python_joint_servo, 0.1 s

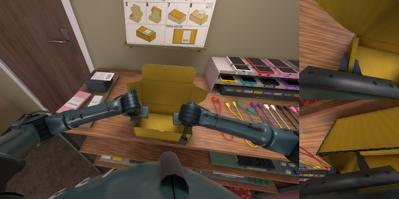R joints 57 31 -82 113 30 -95 75, 459 -114 38, 49 -16 -86, 1 98 -18, 41. L joints 48 34 -69 111 32 -87 68, 470 116 29, 44 -1 -90, 0 -100 1, 10. Torso joints 470. Base. Head 8 45. Camera 109 12 518, 70 10 -71, 14 -99 0
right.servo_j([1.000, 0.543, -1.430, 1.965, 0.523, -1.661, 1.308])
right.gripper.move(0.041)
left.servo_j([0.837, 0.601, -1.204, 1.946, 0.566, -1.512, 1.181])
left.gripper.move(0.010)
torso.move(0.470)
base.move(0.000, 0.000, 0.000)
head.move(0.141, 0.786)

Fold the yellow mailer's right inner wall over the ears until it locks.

right.servo_j([0.972, 0.599, -1.408, 2.002, 0.505, -1.582, 1.325])
right.gripper.move(0.009)
left.servo_j([0.834, 0.603, -1.206, 1.933, 0.575, -1.505, 1.173])
left.gripper.move(0.000)
head.move(0.143, 0.786)
